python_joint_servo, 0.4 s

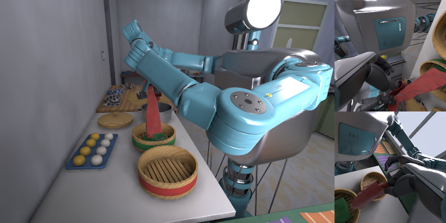R joints 99 25 -66 81 120 -95 -51, 452 -70 1145, -3 -2 -100, -43 90 0, 0, tips 13 40 125, 22 49 125, 7 50 126. L joints 86 29 -65 93 136 -81 -128, 409 -4 1123, 8 -80 -59, 99 11 -1, 29, tips 15 -25 124, 21 -68 126, 4 -69 125. Torso joints 304. Base. Camera 510 601 1274, -18 -92 -36, -98 18 3
right.servo_j([1.736, 0.444, -1.157, 1.411, 2.099, -1.657, -0.886])
right.gripper.move(0.000)
right.move_thumb(0.013, 0.040, 0.125)
right.move_index(0.022, 0.049, 0.125)
right.move_middle(0.007, 0.050, 0.126)
left.servo_j([1.503, 0.514, -1.129, 1.615, 2.377, -1.417, -2.226])
left.gripper.move(0.029)
left.move_thumb(0.015, -0.025, 0.124)
left.move_index(0.021, -0.068, 0.126)
left.move_middle(0.004, -0.069, 0.125)
torso.move(0.304)
base.move(0.000, 0.000, 0.000)

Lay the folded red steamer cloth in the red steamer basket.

right.servo_j([1.735, 0.444, -1.157, 1.412, 2.099, -1.656, -0.887])
right.move_thumb(0.019, 0.069, 0.111)
right.move_index(0.018, 0.029, 0.116)
right.move_middle(0.005, 0.039, 0.120)
left.servo_j([1.487, 0.368, -1.143, 1.476, 2.345, -1.447, -2.305])
left.move_thumb(0.015, -0.025, 0.125)
